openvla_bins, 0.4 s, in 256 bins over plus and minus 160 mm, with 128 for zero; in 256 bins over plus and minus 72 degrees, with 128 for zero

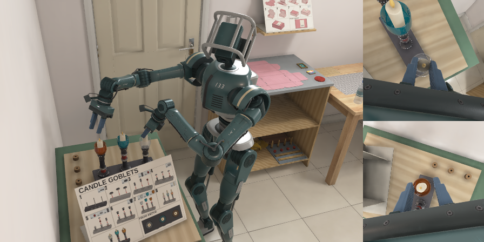R -388 35 1628, -33 92 19, -77 -38 52, 40. L -174 60 1733, -51 60 62, 32 -53 78, 24. Base. Camera 2115, 3 -83 -56

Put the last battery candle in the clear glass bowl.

128 128 128 128 128 128 94 128 134 132 128 128 128 89 128 128 128
